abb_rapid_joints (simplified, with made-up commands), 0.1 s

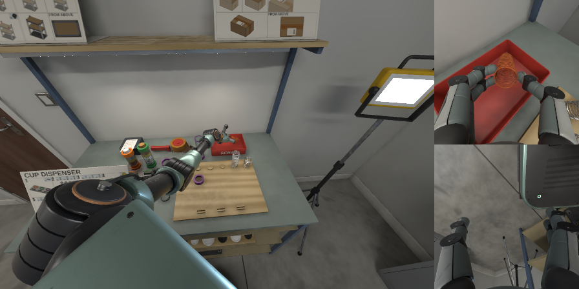R joints -25 3 45 1 -12 -87, 74 -278 542, 14 -4 -99, 5 100 -4, 126, tips 0 -75 146, 12 74 147, -12 74 147. L joints 40 18 43 39 -36 57, 773 399 958, 78 -7 -62, -9 -100 0, 33, tips 0 25 145, 12 -25 146, -12 -25 147. Torso joints 833. Base. Head 35 43. Camera 120 48 1599, 59 42 -69, 57 -82 0
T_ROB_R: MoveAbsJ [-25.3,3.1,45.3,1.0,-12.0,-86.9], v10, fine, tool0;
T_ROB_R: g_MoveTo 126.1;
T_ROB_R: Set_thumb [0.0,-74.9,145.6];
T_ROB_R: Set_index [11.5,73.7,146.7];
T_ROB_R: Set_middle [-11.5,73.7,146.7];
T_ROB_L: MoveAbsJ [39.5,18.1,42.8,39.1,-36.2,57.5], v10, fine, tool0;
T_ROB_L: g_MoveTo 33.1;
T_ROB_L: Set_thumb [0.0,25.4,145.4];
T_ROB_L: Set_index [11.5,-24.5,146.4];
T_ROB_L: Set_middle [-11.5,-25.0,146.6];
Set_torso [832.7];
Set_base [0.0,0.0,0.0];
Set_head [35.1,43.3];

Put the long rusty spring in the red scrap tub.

T_ROB_R: Set_index [11.5,73.6,146.8];
T_ROB_L: MoveAbsJ [40.7,17.7,38.4,41.4,-33.5,53.9], v200, fine, tool0;
T_ROB_L: g_MoveTo 18.1;
T_ROB_L: Set_thumb [0.0,15.1,142.4];
T_ROB_L: Set_index [11.5,-17.3,144.3];
T_ROB_L: Set_middle [-11.5,-15.9,144.4];
Set_head [35.0,43.3];
